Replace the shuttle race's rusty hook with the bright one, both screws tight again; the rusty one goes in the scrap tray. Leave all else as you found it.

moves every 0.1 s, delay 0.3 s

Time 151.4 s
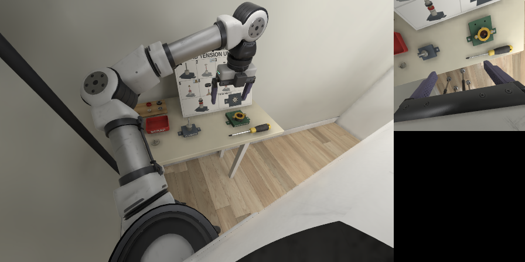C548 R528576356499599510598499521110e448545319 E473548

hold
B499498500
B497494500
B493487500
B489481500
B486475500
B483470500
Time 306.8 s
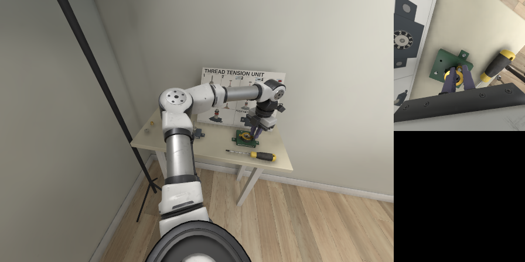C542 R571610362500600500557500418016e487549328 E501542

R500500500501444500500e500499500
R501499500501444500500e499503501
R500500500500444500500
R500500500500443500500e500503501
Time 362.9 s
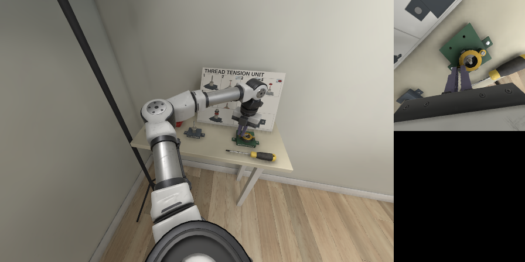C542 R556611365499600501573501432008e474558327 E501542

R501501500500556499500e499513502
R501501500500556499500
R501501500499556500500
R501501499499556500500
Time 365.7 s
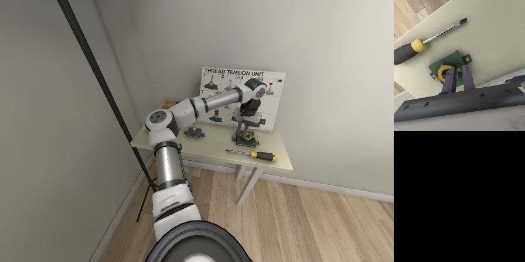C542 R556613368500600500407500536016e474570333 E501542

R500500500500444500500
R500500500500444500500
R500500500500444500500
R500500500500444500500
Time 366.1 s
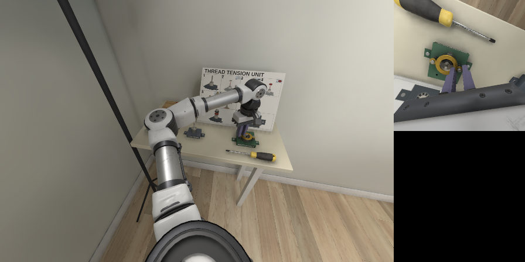C542 R556611365500600500410500456016e474566329 E501542

R500500500500444500500
R500500500500444500500
R500500500500444500500
R500500500500444500500
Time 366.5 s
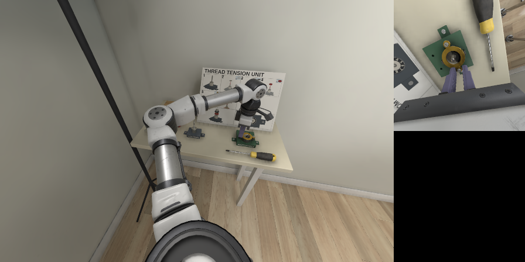C542 R556611365500600500472500404016e474563328 E501542

R500500500501444500500e500495499
R500500500501444500500
R500500500500444500500
R500499500500444500500
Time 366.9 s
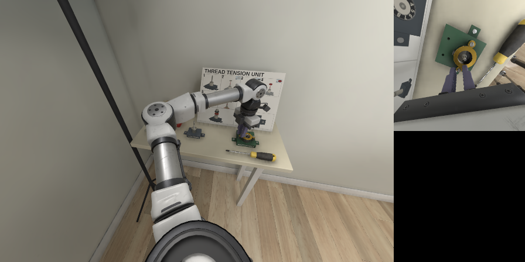C542 R556611365500600500552500414016e474560328 E501542

R500499500500444500500
R500500500500444500500
R500500500500444500500
R500500500500444500500
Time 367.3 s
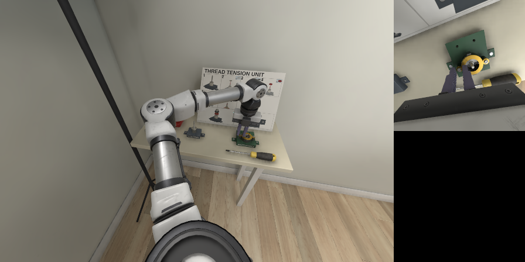C542 R556611365500600500598500480016e474557327 E501542

R500500500500444500500
R500500500500444500500
R500500500500444500500
R500500500500444500500e502490497
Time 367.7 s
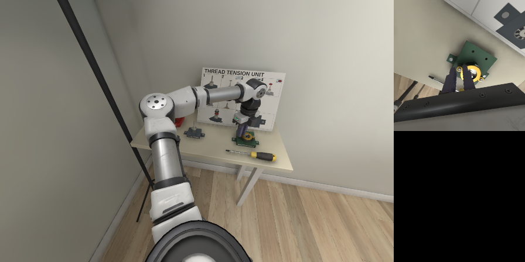C542 R556611365500600500581500559016e474552326 E501542

R500500500500448500500
R500500500500467500500
R500499500500487500500
hold
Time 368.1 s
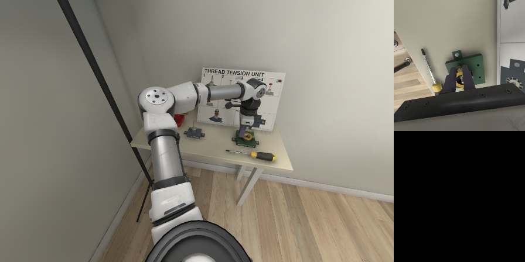C542 R556611365500600500512500599016e475547325 E501542

R500500500500500500484
hold
hold
hold
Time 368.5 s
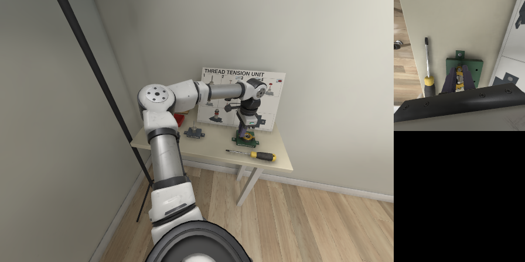C542 R556611365500600500491500600016e476545324 E501542

R500500500500504500500
R500501500500524500500
R500501500500544500500
R500501500500554500500
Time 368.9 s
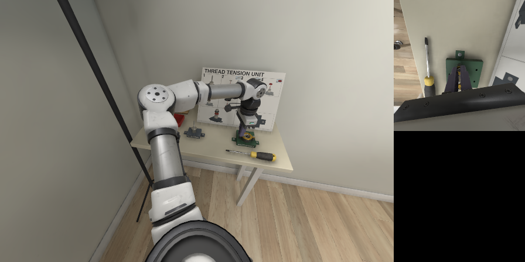C542 R556611365500600500492500600007e476545324 E501542

R500501500500556500500
R500501500500556500500
R500501500500556500500
R500501500500556500500e498515504
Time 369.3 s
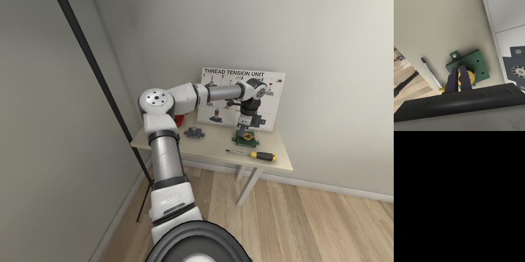C542 R556611365500600500553500585007e475548325 E501542

R500501500500556500500
R500501500500556500500
R500501500500556500500
R500501500499556500500
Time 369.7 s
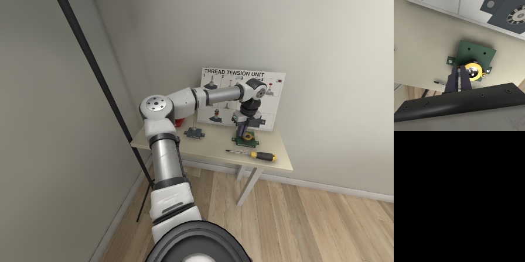C542 R556611365500600500598500519007e474554326 E501542

R500501500499556500500
R500501500500556500500
R500501500500556500500
R500501500500556500500
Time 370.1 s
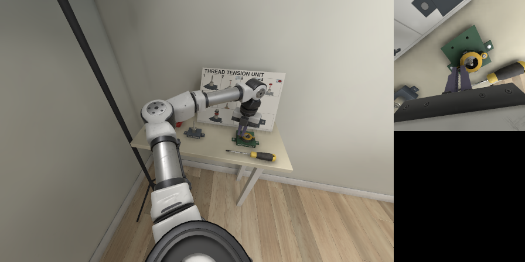C542 R556611365500600500580500440007e474558327 E501542

R500501500500556500500
R500501500500556500500
R500501500500556500500e501510502
R500501500500556500500
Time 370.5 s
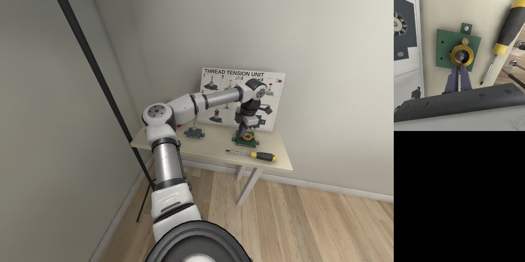C542 R556611365500600500510500401007e474561328 E501542

R500501500499556500500
R500501500499556500500
R500501500500556500500
R500501500500556500500
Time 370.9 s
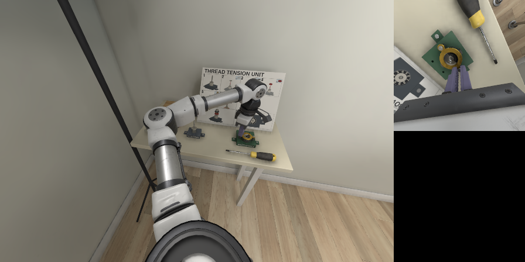C542 R556611365500600500434500425007e474564329 E501542

R500501500500556500500
R500501500500556500500
R500501500500556500500
R500501500500556500500
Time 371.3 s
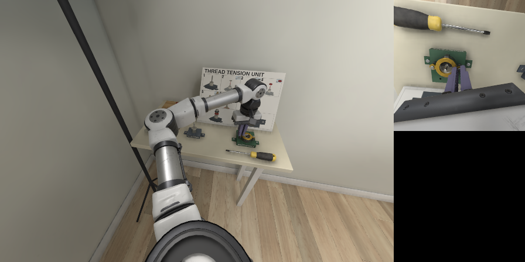C542 R556611365500600500400500498007e474567329 E501542

R500501500500553500500
R500501500500534500500e501506501
hold
hold
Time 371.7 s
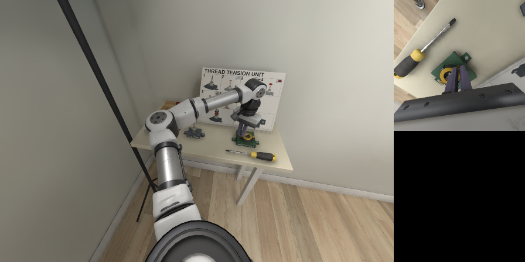C542 R556611365500600500430500572007e474568329 E501542

hold
R500501500500500500510
R500501500500500500509
hold
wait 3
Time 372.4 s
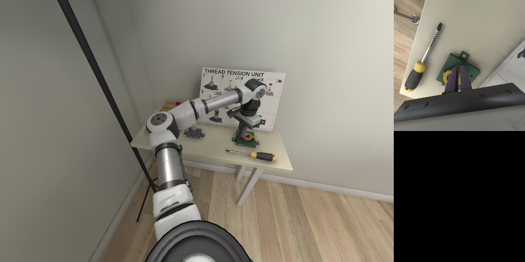C542 R556611365500600500447500585007e474570329 E501542

R500500500500487500500
R500500500500466500500
R500500500500451500500
R500500500500446500500
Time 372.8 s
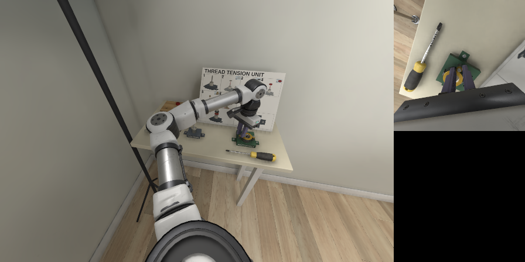C542 R556611365500600500447500585016e474570329 E501542

R500500500500445500500
R500500500500444500500
R500500500500444500500
R500500500500445500500
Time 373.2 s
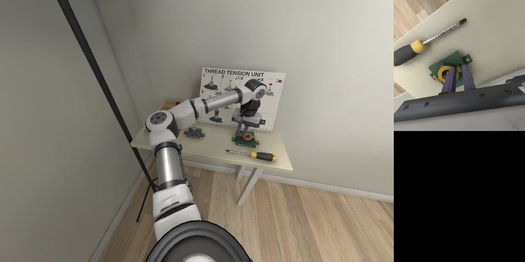C542 R556611365500600500407500537016e474568329 E501542

R500500500500445500500
R500499500500445500500e499497499
R500499500500445500500
R500500500500445500500
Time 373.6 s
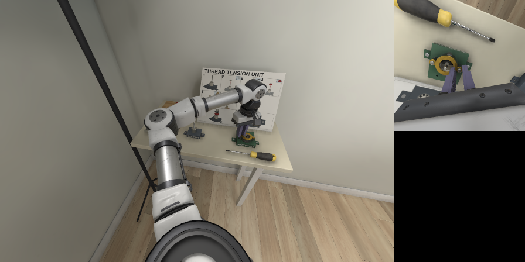C542 R556611365500600500409500458016e474566329 E501542

R500500500500445500500
R500500500501445500500
R500500500501445500500
R500500500500445500500
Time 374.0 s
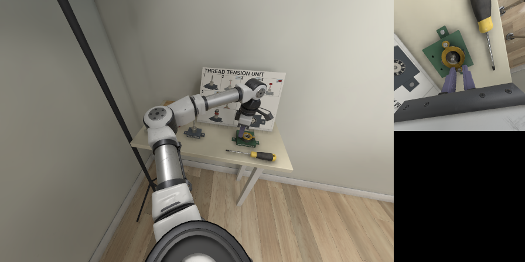C542 R556613368500600500468500405016e473566332 E501542

R500500500500445500500
R500500500500445500500
R500500500500445500500e500495499
R500500500500445500500
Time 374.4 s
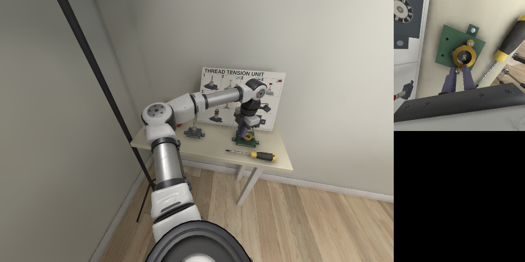C542 R556613368500600500547500412016e473562331 E501542

R500500500500445500500
R500500500500445500500
R500500500500457500500
R500500500500478500500
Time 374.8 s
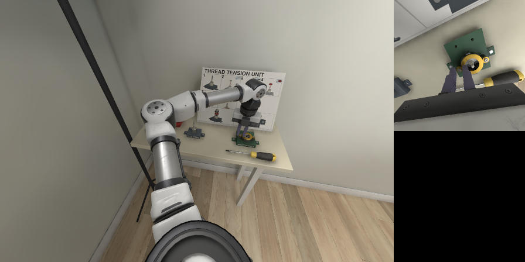C542 R556611365500600500596500474016e474557327 E501542

hold
hold
R500500500500501500484
hold
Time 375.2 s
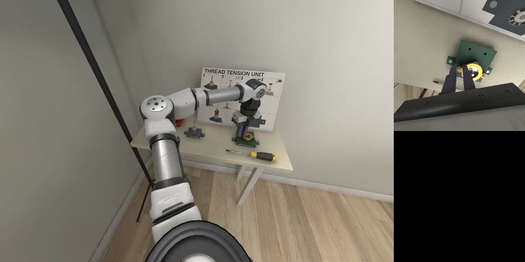C542 R556611365500600500595500532016e474554327 E501542

hold
hold
hold
hold
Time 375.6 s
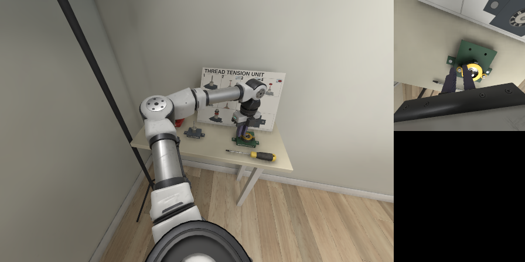C542 R556611365500600500595500532016e474554326 E501542

R500500500500512500500
R500500500500534500500
R500500500500549500500
R500500500500554500500
